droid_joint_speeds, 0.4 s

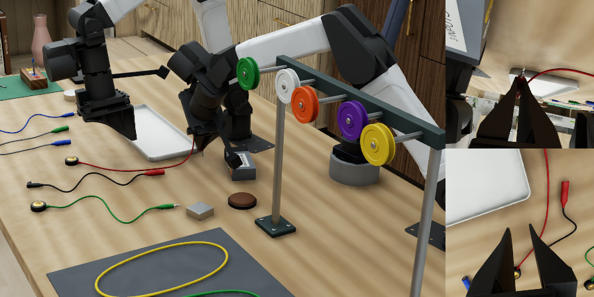R joints -12 14 104 68 82 3, 319 -328 61, -8 16 -98, 27 95 13, 26. L joints 68 43 71 30 62 -28, 209 -236 37, -24 -65 -72, 96 -29 -6, 8. Camera 1036 866 645, -57 -71 -41, -78 62 1

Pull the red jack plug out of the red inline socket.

[0.00, 0.00, 0.00, 0.00, 0.00, 0.00, 0.66, 0.04, 0.15, -0.42, 0.47, 0.49, 1.28, 1.00]
